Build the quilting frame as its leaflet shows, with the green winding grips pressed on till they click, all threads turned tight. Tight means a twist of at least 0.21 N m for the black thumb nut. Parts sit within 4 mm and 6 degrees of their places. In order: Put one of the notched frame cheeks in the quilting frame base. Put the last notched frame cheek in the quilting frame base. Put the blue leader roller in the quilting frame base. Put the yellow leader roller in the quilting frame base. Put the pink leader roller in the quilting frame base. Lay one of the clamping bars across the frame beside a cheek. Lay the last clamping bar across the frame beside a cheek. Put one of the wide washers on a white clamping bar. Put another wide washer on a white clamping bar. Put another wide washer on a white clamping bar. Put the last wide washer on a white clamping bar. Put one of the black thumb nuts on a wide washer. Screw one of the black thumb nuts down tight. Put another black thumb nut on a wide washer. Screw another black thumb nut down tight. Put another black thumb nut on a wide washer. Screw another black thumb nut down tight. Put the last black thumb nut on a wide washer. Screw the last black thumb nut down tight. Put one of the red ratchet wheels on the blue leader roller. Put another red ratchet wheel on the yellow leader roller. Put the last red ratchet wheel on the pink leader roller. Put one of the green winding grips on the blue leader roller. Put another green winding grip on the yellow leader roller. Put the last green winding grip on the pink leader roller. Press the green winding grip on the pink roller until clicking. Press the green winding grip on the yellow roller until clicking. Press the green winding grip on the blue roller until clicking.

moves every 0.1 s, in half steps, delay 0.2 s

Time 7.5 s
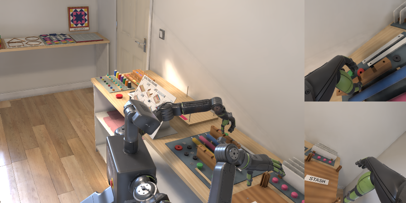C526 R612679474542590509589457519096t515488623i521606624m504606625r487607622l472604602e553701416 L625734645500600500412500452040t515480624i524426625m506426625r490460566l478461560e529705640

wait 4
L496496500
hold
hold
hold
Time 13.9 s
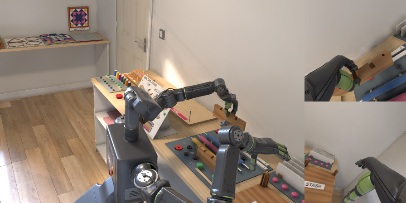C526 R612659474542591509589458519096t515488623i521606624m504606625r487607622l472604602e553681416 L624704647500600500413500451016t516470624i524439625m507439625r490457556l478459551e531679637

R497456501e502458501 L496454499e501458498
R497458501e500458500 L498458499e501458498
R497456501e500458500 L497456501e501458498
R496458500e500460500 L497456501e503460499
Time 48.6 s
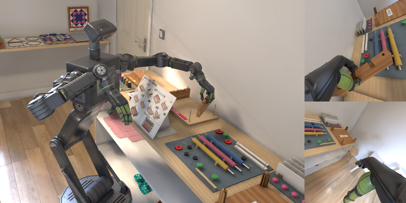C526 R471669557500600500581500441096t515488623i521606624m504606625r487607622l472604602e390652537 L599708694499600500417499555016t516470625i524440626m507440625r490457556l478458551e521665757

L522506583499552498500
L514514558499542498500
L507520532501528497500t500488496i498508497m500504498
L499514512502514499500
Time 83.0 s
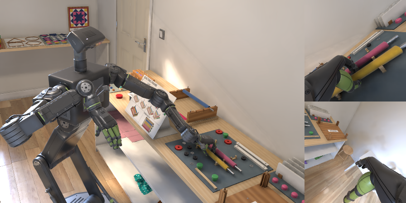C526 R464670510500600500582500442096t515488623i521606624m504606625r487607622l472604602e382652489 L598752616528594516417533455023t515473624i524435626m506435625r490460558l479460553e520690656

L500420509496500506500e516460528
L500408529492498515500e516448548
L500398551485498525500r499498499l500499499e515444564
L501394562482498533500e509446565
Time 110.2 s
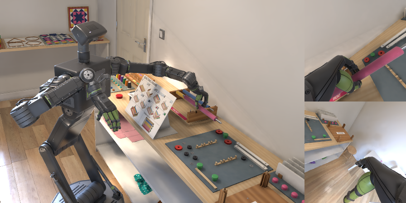C526 R458669550500600500581500441096t515488623i521606624m504606625r487607622l472604602e377652529 L585707679500600501413500451023t515476624i524438626m506438626r490457556l478458551e518669728

B458551499
B460548499
B463544500
B467540500
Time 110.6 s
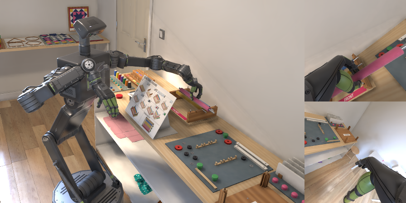C526 R454669579500600500581500441096t515488623i521606624m504606625r487607622l472604602e373652558 L581707708500600500413500452023t515476624i524438626m506438626r490457556l478458551e514669757

B471535499
B476529499
B482522500
B487515500
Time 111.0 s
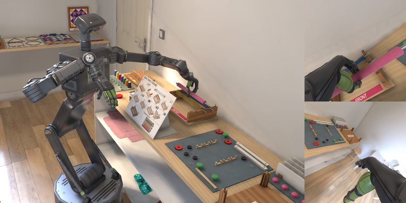C526 R451669600500600499581500441096t515488623i521606624m504606625r487607622l472604602e369652578 L578707727500600500412500452023t515476624i524438626m506438626r490457556l478458551e511669776

B493508500
hold
hold
hold
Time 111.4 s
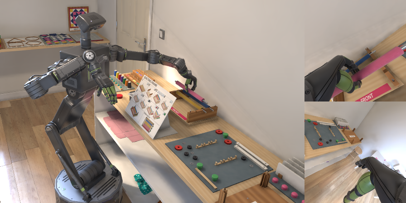C526 R450669605500600500581500441096t515488623i521606624m504606625r487607622l472604602e368652584 L577707733500600500412500452023t515476624i524438626m506438626r490457556l478458551e510669782

hold
hold
L489510519i498509497
L482528531
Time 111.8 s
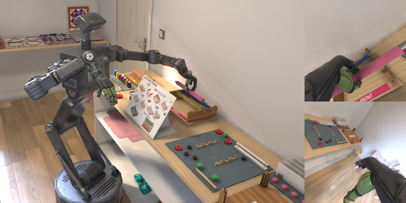C526 R450670604500600500581500441096t515488623i521606624m504606625r487607622l472604602e369652584 L577707732500600501412500452023t515476624i524438626m506438626r490457556l478458551e510669782

L476548546
L472562556
L470566562498500501500
L471562559
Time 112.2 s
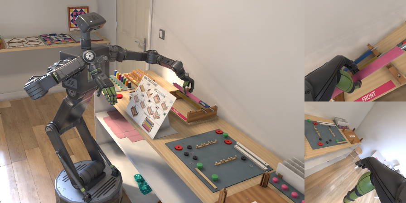C526 R450669604500600500581500441096t515488623i521606624m504606625r487607622l472604602e369652584 L573718741500600501412501452023t515476624i523438626m506438626r490457556l478458551e505672792

L478552540
L487540522
L493520508
hold
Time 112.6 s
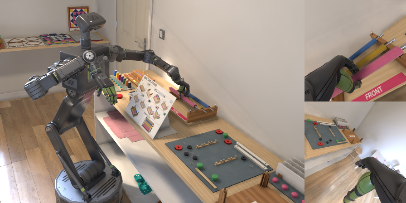C526 R450669605500600500581500441096t515488623i521606624m504606625r487607622l472604602e369652584 L568729750500600500412500452023t515476624i523438626m506438626r490457556l478458551e501674799

hold
hold
hold
hold
hold
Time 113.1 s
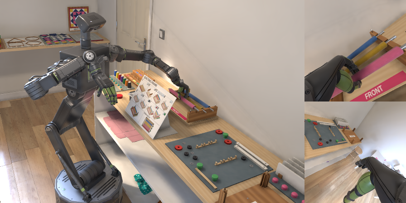C526 R450669604500600500581500441096t515488623i521606624m504606625r487607622l472604602e369652584 L568731751500600500412500452023t515476624i523438626m506438626r490457556l478458551e500674800

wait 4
L498498501t502485497m500506498
L499502498499498498500
L499506498
L499508498
L499508498
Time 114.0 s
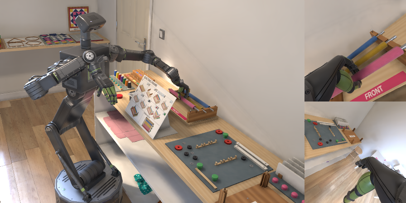C526 R450669604500600500581500441096t515488623i521606624m504606625r487607622l472604602e369652584 L568731750500600500413500451023t515476625i523438626m507438626r490457556l478458551e500675800

L499506498
L498504501
L498504501500498500500
L498506501
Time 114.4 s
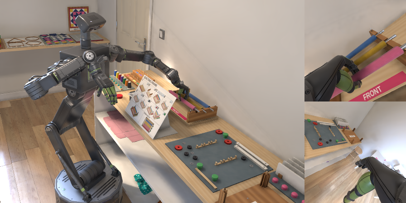C526 R450669604500600500581500441096t515488623i521606624m504606625r487607622l472604602e369652584 L569734750501600500413500451023t515476625i523438626m507438626r490457556l478458551e500676799

L497506499
L497504499
L498504501
L498506501
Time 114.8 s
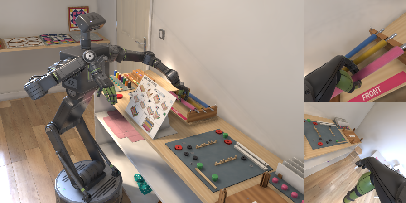C526 R450669604500600500581500441096t515488623i521606624m504606625r487607622l472604602e369652584 L569735750500600500413500450023t515476625i523438626m507438626r490457556l478458551e500676799

L498506501
L498504501
hold
hold
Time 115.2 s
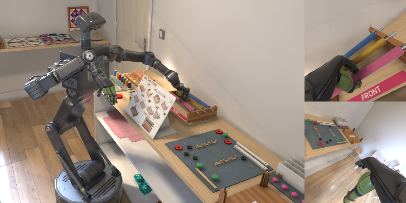C526 R450669604500600500581500441096t515488623i521606624m504606625r487607622l472604602e369652584 L569738750500600500413500450023t515476625i523438625m507438626r490457556l478458551e500677798

L498496501
L497492499
L497490499
L498486501
L498486501e503490501
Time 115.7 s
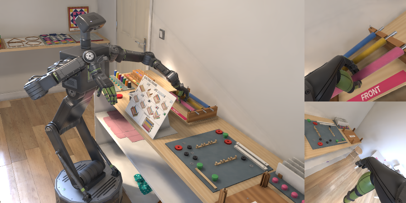C526 R450669604500600500581500441096t515488623i521606624m504606625r487607622l472604602e369652584 L569737750500600500413500450023t515476625i523438625m507438626r490457556l478458551e500677798

L498486501
L497486499
L497488499
L498490501
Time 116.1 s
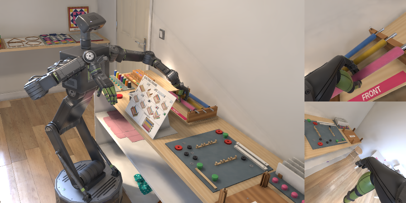C526 R450669604500600500581500441096t515488623i521606624m504606625r487607622l472604602e369652584 L569735750500600500413500450023t515476625i523438625m507438626r490457556l478458551e501675799

hold
hold
hold
hold
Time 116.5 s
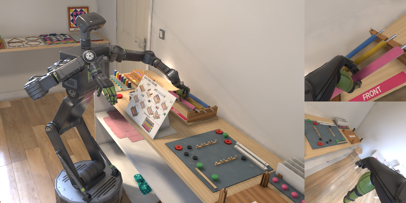C526 R450669604500600500581500441096t515488623i521606624m504606625r487607622l472604602e369652584 L569734750500600500413500450023t515476625i523438625m507438626r490457556l478458551e501675799

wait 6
L496498502500502500500
L496500502501504502500
L496502502
L498502501
L498504501
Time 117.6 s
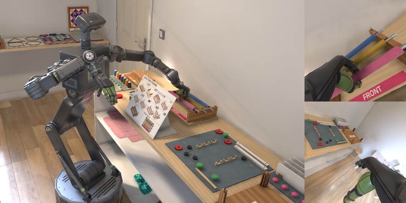C526 R450669604500600500581500441096t515488623i521606624m504606625r487607622l472604602e369652584 L569735751500600500413500452023t515476625i523438625m507438626r490457556l478458551e500675799

L497504499
L497504499
L498504501
L498504501
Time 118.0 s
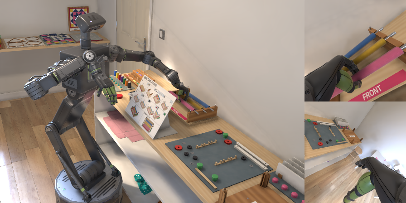C526 R450669604500600500581500441096t515488623i521606624m504606625r487607622l472604602e369652584 L568736751499600500412500452023t515476625i523438625m507438626r490457556l478458551e500676799

L496504500
L496504500
L497506499
L498496501
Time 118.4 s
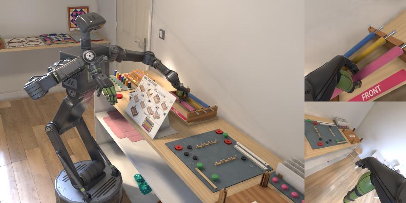C526 R450669604500600500581500441096t515488623i521606624m504606625r487607622l472604602e369652584 L568738751500600500412500452023t515476625i523438625m507438626r490457556l478458551e500676799

hold
hold
hold
Li500508497m499506498
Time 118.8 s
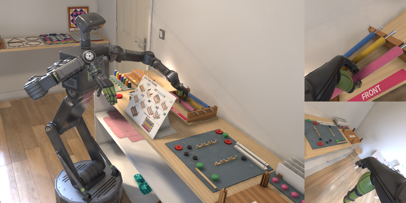C526 R450669604500600500581500441096t515488623i521606624m504606625r487607622l472604602e369652584 L569738751500600500412500452023t515476625i523438625m507438626r490457556l478458551e500676799

hold
L497498499t500492499i500504499m500503499
Lt499500500i499500500m501500500
Lt500502500i499498500m501498500
Lt500504500i499496500m500496500
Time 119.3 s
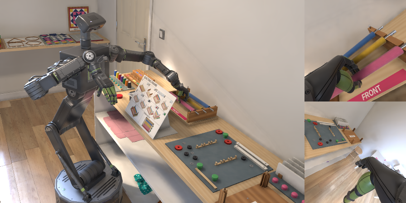C526 R450669604500600500581500441096t515488623i521606624m504606625r487607622l472604602e369652584 L568738751500600500412500452024t515476625i525438625m506438626r490457556l478458551e500676799

Lt500506499i499491500m500490499r500501502l500501501
Lt500504499i500492500r500503503l501503503
Lt500499500m500495500r500502506l500501504
Lt500496500r500501504l500501503
